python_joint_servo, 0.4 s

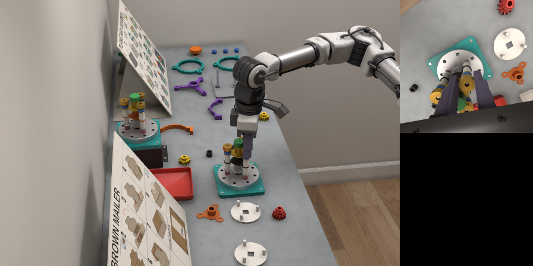R joints 82 99 -83 110 -79 93 -134, 655 -201 924, 0 0 -100, 29 96 0, 24. Torso joints 580. Base. Camera 900 930 1740, -9 -83 -55, -99 12 -3
arm.servo_j([1.430, 1.735, -1.456, 1.924, -1.374, 1.619, -2.336])
arm.gripper.move(0.024)
torso.move(0.580)
base.move(0.000, 0.000, 0.000)

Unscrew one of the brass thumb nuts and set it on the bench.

arm.servo_j([1.430, 1.767, -1.478, 1.925, -1.353, 1.587, -1.894])
arm.gripper.move(0.039)
